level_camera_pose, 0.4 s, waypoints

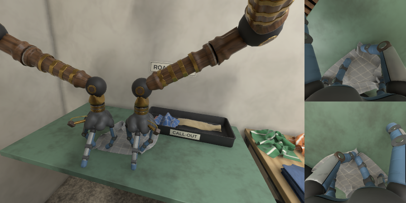R -30 451 569, 0 100 0, -99 0 14, 0, tips 0 -8 179, 115 0 177, -1 11 180, -115 0 177. L -216 462 592, 0 100 0, -99 0 12, 47, tips 0 35 178, 145 0 159, 0 -31 179, -145 0 158. Base. Camera 485, 2 36 93, 100 -6 0
R492613392500600500401500514000t500500500i500500500m500500500r500500500 L446615398500600500401500512047t500500500i500500500m500500500r500500500 B500500500

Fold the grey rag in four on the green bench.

Rt500512493i501500500m500483490 L446614398500600500401500512045t500497500i501500499m500499501
